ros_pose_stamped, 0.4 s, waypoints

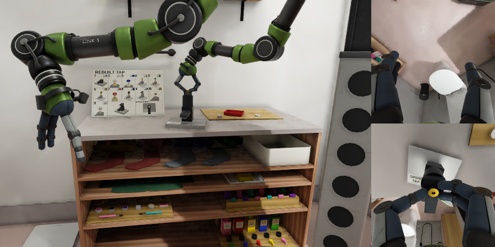R 633 -196 170, -1 0 -100, -69 -72 1, 16, tips 0 -17 128, 12 16 130, -12 16 130. L 443 593 129, 0 0 -100, -100 0 0, 126, tips 0 75 145, 12 -74 147, -12 -74 147. Base. Camera -142 906 344, 56 -79 -24, -81 -58 1
right_pose: {position: {x: 0.6326, y: -0.1961, z: 0.1696}, orientation: {x: 0.928, y: -0.373, z: -0.003, w: 0.002}}
right_gripper: {position: 0.0164}
right_thumb: {thumb_x: 0.0000, thumb_y: -0.0173, thumb_z: 0.1275}
right_index: {index_x: 0.0115, index_y: 0.0162, index_z: 0.1298}
right_middle: {middle_x: -0.0115, middle_y: 0.0161, middle_z: 0.1297}
left_pose: {position: {x: 0.4426, y: 0.5931, z: 0.1290}, orientation: {x: 0.707, y: -0.707, z: 0.000, w: 0.001}}
left_gripper: {position: 0.1261}
left_thumb: {thumb_x: 0.0000, thumb_y: 0.0752, thumb_z: 0.1454}
left_index: {index_x: 0.0115, index_y: -0.0741, index_z: 0.1465}
left_middle: {middle_x: -0.0115, middle_y: -0.0741, middle_z: 0.1465}
base: {forward: 0.0000, left: 0.0000, turn_left: 0.000}

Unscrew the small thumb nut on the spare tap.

right_pose: {position: {x: 0.6330, y: -0.1950, z: 0.1696}, orientation: {x: 0.819, y: -0.574, z: 0.000, w: 0.000}}
right_gripper: {position: 0.0082}
right_thumb: {thumb_x: 0.0000, thumb_y: -0.0130, thumb_z: 0.1284}
right_index: {index_x: 0.0115, index_y: 0.0115, index_z: 0.1297}
right_middle: {middle_x: -0.0115, middle_y: 0.0113, middle_z: 0.1296}
left_pose: {position: {x: 0.4426, y: 0.5931, z: 0.1289}, orientation: {x: 0.707, y: -0.707, z: 0.000, w: 0.002}}
base: {forward: -0.0002, left: 0.0001, turn_left: 0.000}
